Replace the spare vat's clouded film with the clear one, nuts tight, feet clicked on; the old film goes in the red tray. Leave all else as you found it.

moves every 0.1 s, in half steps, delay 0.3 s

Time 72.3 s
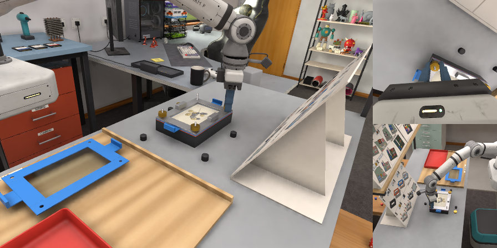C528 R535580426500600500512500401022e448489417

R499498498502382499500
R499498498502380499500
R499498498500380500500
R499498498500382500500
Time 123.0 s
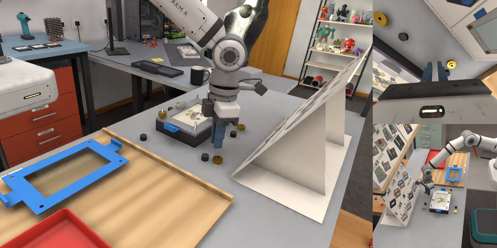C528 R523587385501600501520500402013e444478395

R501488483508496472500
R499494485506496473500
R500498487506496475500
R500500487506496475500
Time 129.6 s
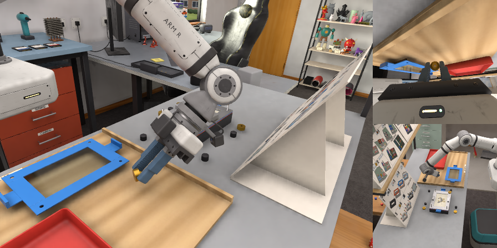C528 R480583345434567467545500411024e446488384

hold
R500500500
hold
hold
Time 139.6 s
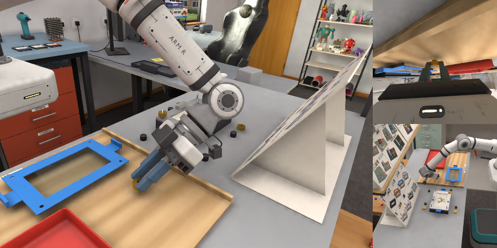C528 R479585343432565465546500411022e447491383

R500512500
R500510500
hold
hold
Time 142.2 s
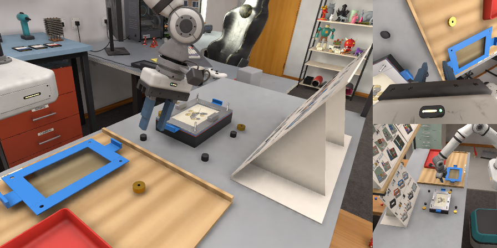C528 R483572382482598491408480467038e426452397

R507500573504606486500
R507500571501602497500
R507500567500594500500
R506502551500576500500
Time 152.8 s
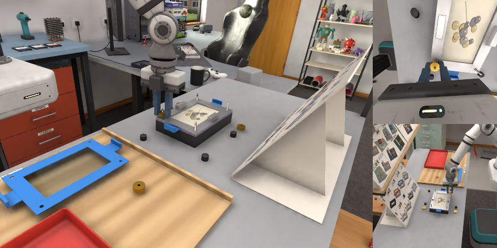C528 R486580409500600500599500489022e425451408

R500498500500382500500
R500500500500382500500
R500498500500384500500
R500498500500392500500
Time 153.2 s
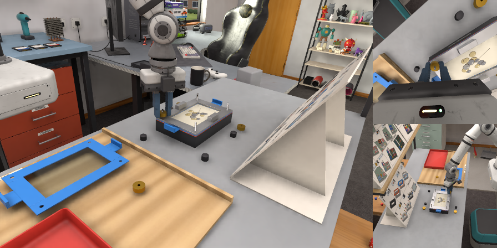C528 R486580409500600500580500560022e425451408

R500498500500430500500
hold
R500500500500496500500
hold
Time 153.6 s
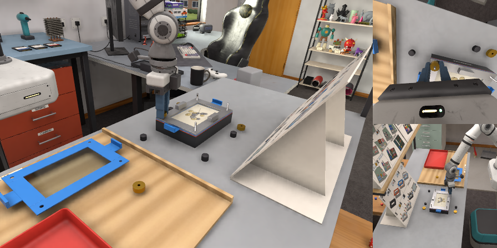C528 R486580409500600500520500598022e425451408

R500500500500500500510
hold
hold
hold
R498498501500508500500
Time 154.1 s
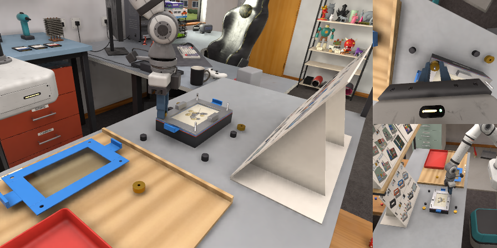C528 R486580409500600500519500598028e425451408

R498498501500548500500
R500500500500590500500
R500500500500612500500
R500500500500616500500
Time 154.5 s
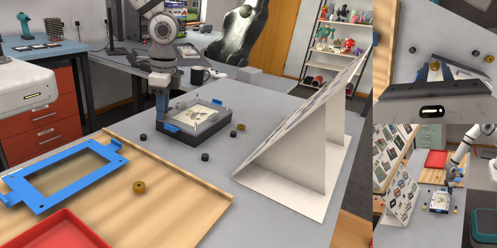C528 R486580409500600500524500597032e425451408

R500500500500616500500
R500500500500618500500
R500500500500618500500
R500498500500616500500
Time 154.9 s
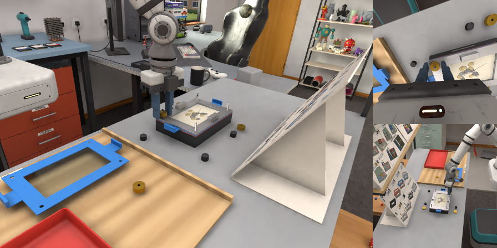C528 R486580409500600500587500550032e425451408

R500498500500616500500
R500500500501618502500
R500500500501618502500
R500500500500616500500
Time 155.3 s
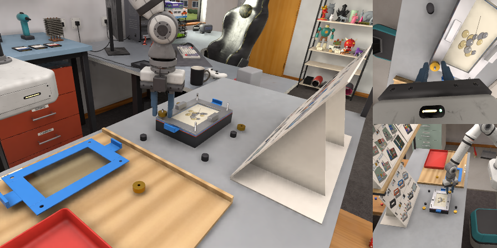C528 R486580409500600500594500467032e425451408

R498500501500616500500
R498500501500616500500
R500498500500616500500
R500498500500618500500
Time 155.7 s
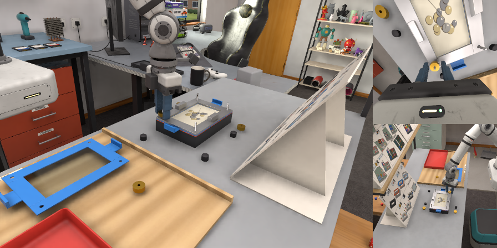C528 R486580409500600500526500404032e425451408

R500500500500618500500
R500500500500616500500
R500500500500616500500
R500498500500618500500
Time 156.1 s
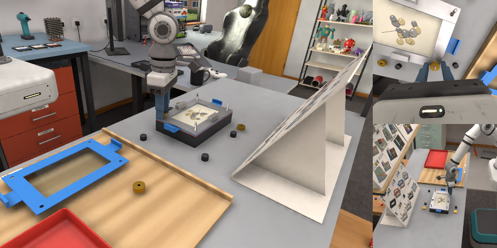C528 R486580409500600500444500417032e425451408

R500500500500618500500
R500500500500608500481
R500500500500568500500
R500498500500526500500
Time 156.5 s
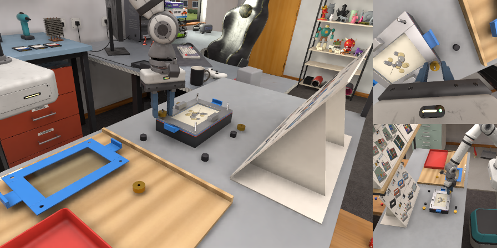C528 R486580409500600500403500477032e425451409

hold
R500500500500492500500
R500500500500452500500
R500500500500410500500
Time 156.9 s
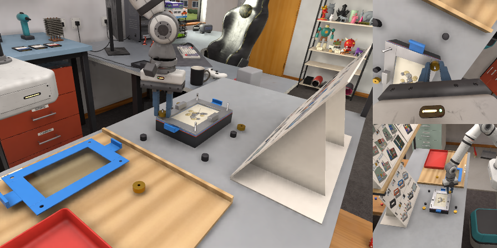C528 R486580409500600500402500519022e425451408

R500500500500388500500
R500500500500384500500
R500500500500382500500
R500500500500382500500
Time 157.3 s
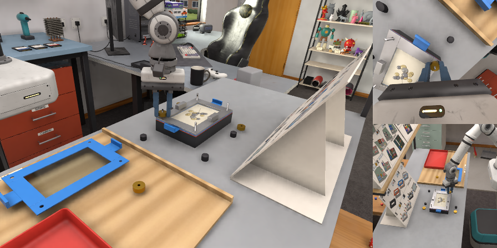C528 R486580409500600500403500475022e425451409

R500500500500384500500
R500500500500384500500
R500500500500382500500
R500500500500382500500
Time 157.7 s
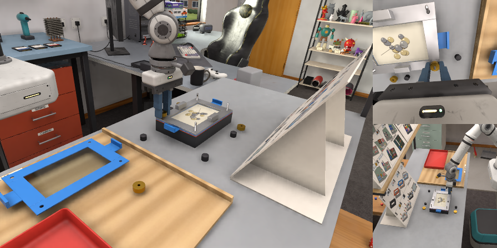C528 R486580409500600500456500410022e425451409

R500500500500384500500
R500500500500384500500
R500498500500382500500
R500498500500382500500
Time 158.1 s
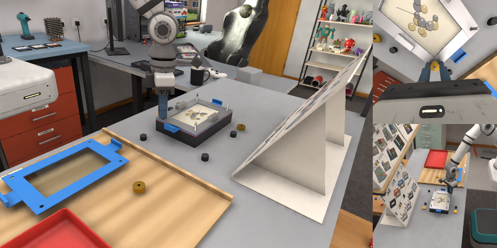C528 R486580409500600500539500408022e425451409

R500500500500384500500
R500500500500384500500
R500500500500382500500
R500498500500382500500
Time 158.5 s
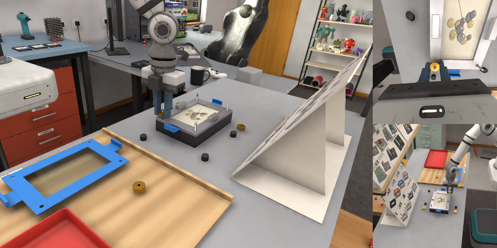C528 R486580409500600500595500469022e425451408

R500500500500384500500
R500500500500384500500
R500500500500382500500
R500500500500390500500
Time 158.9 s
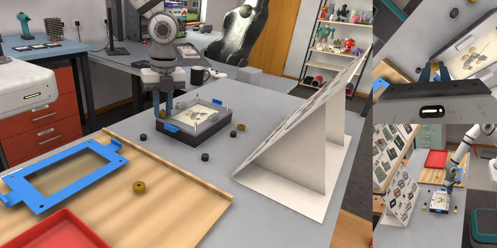C528 R486580409500600500586500551022e425451408

R500500500500430500500
hold
R500500500500496500500
hold
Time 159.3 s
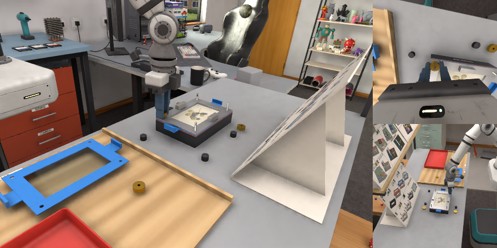C528 R486580409500600500520500598022e425451408

R500500500500500500510
hold
hold
hold
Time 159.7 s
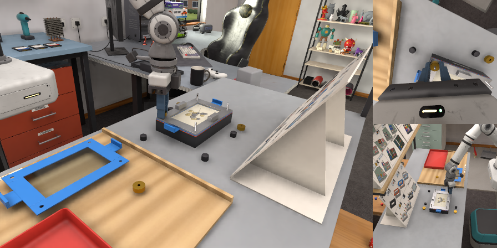C528 R486580409500600500518500598028e425451408

R498498501500508500500
R498498501500548500500
R500500500500590500500
R500500500500612500500
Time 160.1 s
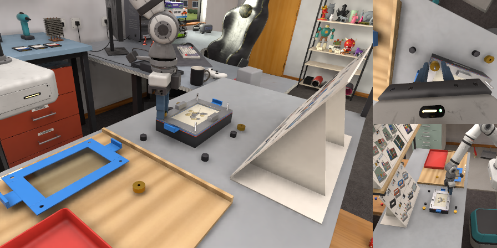C528 R486580409500600500520500598032e425451408

R500500500500616500500
R500498500500618500500
R500500500500618500500
R500500500500616500500
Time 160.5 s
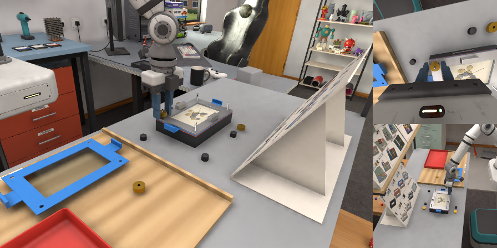C528 R486580409500600500587500550032e425451408

R500500500500616500500
R500498500500616500500
R500500500501618502500
R500500500501618502500
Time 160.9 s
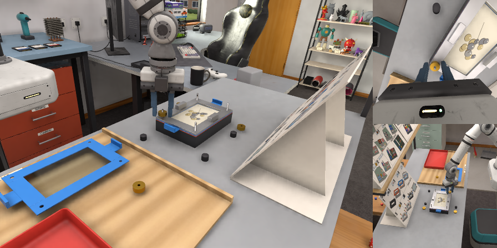C528 R486580409500600500597500477032e425451408

R500500500500616500500
R498498501500616500500
R498498501500616500500
R500500500500618500500
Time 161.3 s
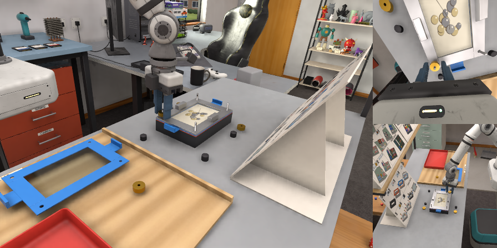C528 R486580409500600500537500407032e425451408

R500500500500618500500
R500500500500616500500
R500500500500616500500
R500500500500616500500
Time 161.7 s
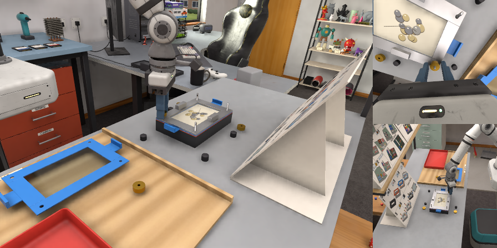C528 R486580409500600500463500407032e425451408

R500500500500618500500
R500500500500618500500
R500500500500608500481
R500498500500568500500
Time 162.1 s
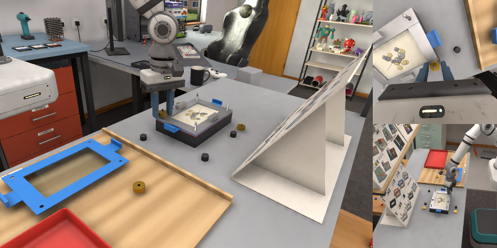C528 R486580409500600500403500477032e425451409

R500498500500526500500
hold
hold
hold
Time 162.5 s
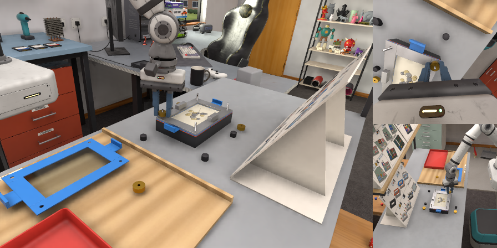C528 R486580409500600500402500518022e425451409

R500500500500452500500
R500500500500406500500
R500500500500386500500
R500500500500384500500
R500500500500382500500
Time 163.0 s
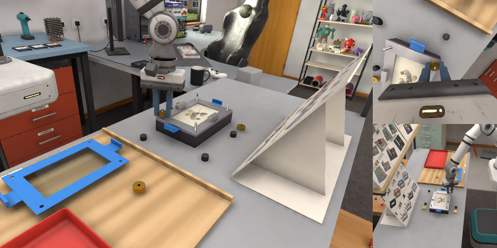C528 R486580409500600500400500495022e425451409

R500500500500382500500
R500500500500382500500
R500500500500384500500
R500500500500384500500
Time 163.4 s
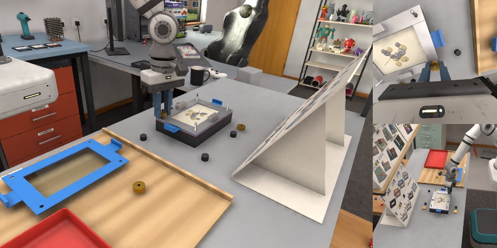C528 R486580409500600500438500422022e425451409

R500500500500382500500
R500500500500382500500
R500500500500384500500
R500500500500384500500
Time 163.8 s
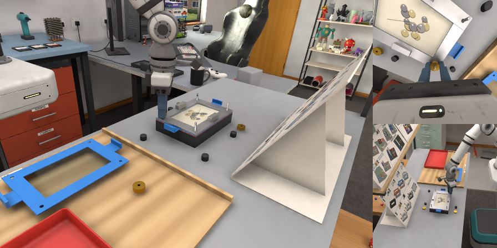C528 R486580409500600500518500402022e425451409

R500500500500382500500
R500500500500382500500
R500500500500384500500
R500500500500384500500
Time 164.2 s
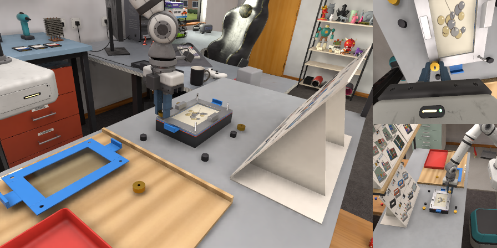C528 R486580409500600500586500449022e425451408

R500500500500384500500
R500500500500382500500
R500500500500382500500
R500500500500382500500
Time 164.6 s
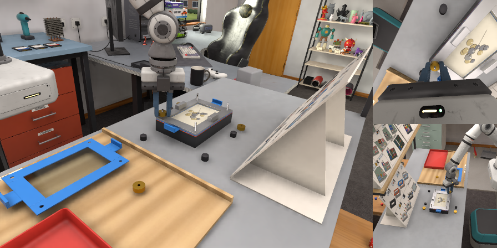C528 R486580409500600500595500532022e425451408

R498498501500392500500
R498496501500432500500
R500494500500474500500
R500496500
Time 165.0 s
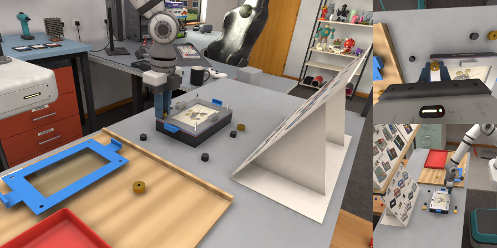C528 R486580409500600500538500592022e425451408

hold
hold
R500478500500510500500
R498460501500522500500
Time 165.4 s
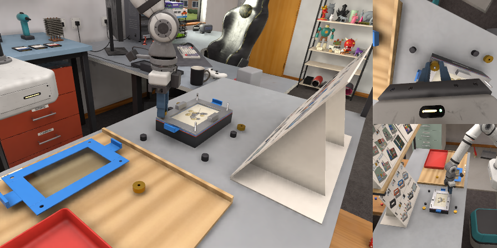C528 R486579409500600500519500598022e425450408

R496458506500528500500
R487470513500532500500
R473484528500540500500
R461496542500548500500
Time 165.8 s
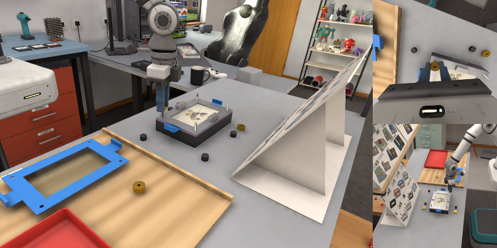C528 R486573409500600500531500595022e421447409

R457510548500554500500
R463526542500558500500
R476552525501562502500
R489572510501564502500
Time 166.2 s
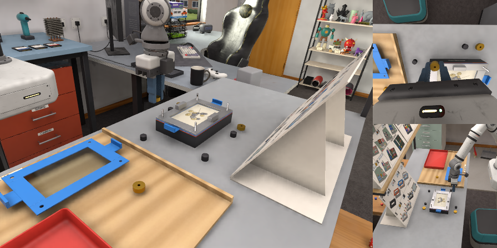C528 R479572417500600500561500579022e417444412

R499572503500556500500
R500558500500542500500
R500540500500522500500
R500526500500508500500
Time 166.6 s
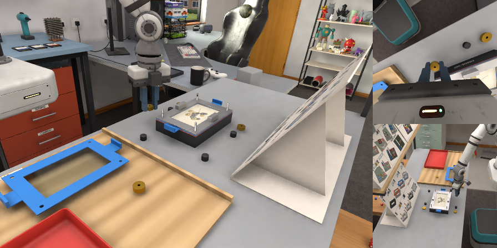C528 R476585421499600500589501546022e423450415

R500512500
hold
hold
R500500500499500498516
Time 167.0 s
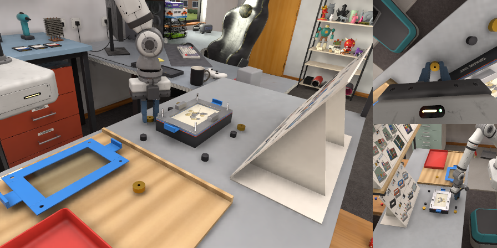C528 R476591421499600500593501536022e427453415

hold
R498500501500500500500
R500500500
R500496500500502500500
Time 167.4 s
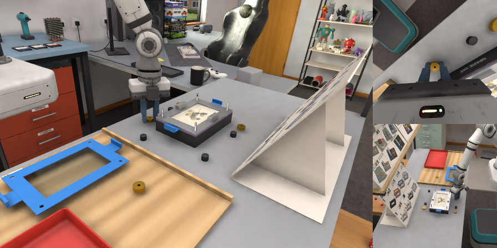C528 R476591421500600500593500536037e427453416

R500480500500514500500
R500458500500526500500
R500436500500542500500
R504422501500554500496
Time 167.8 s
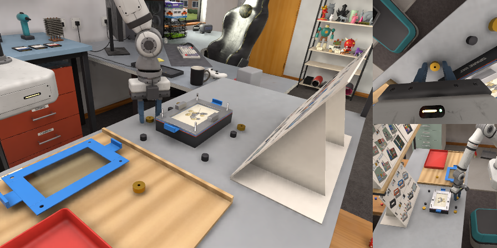C528 R476589421500600500596500530038e426452415

R521428506500562500500
R539446510500562500500
R563472517501562502500
R578488521501562502500
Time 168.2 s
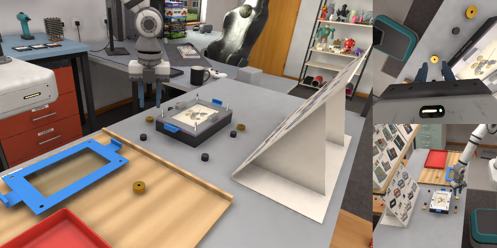C528 R477575421500600500600500496034e418445415

R580498520500558500500
R568500515500548500500
R544508511500530500500
R523514507499516498500
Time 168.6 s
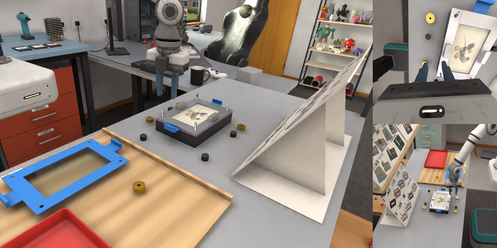C528 R492571425500600500588500453034e424450416

R509510503
hold
R500500500500500500500
hold
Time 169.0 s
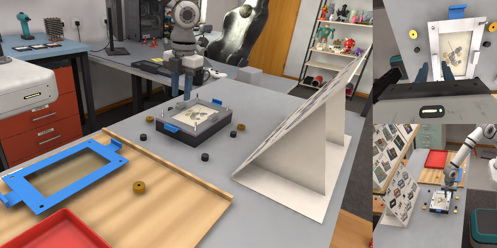C528 R499573426500600500580500440034e428455417

hold
hold
R500516500
R502534499
R502538499
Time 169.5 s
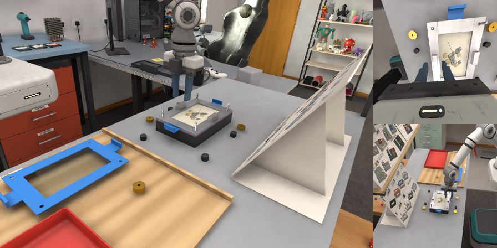C528 R499573426500600500580500440034e428455417

R502530499
R500516500
hold
hold
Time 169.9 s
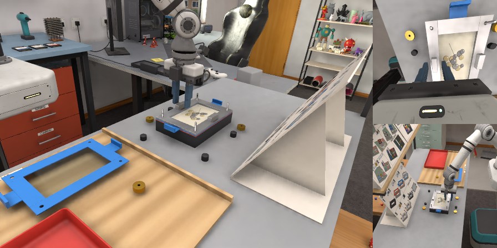C528 R499580426500600500580500440034e431458418

R500498500500502500473
hold
R500500500
hold
hold
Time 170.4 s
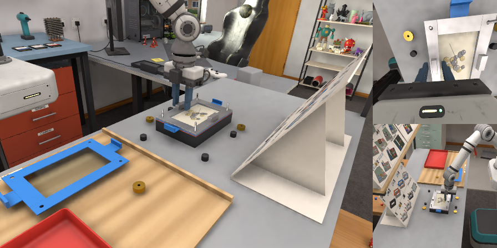C528 R499581426500600500579500439028e432459418

hold
hold
hold
R500484500
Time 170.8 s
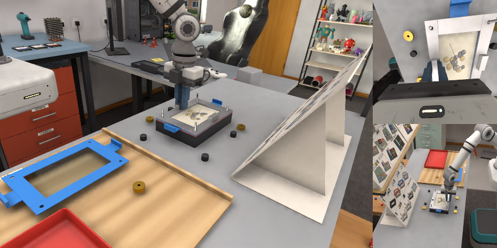C528 R499581426500600500579500439014e432459418

R500470500
R500460500
R500456500
R500462500
R500470500
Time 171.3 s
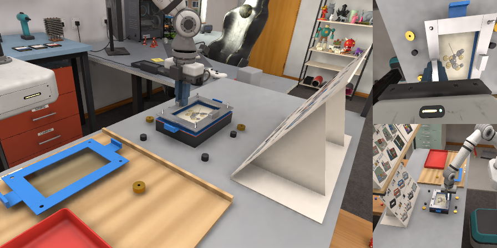C528 R499576426500600500579500439014e430456417

hold
R500494500
hold
hold
